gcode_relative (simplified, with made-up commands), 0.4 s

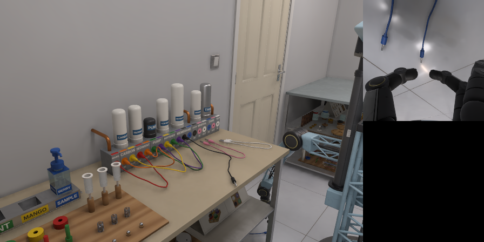R 223 653 116, 20 -8 -98, 55 83 5, 25, tips 0 -25 158, 30 122 159, 0 23 160, -30 124 157. Base. Camera -1349 -71 1415, 67 67 -33, 71 -70 0

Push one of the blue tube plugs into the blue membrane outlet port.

G91 G1 X-0.1 Y0.2 Z-16.6 A0.0 B0.0 C0.0 S25.3
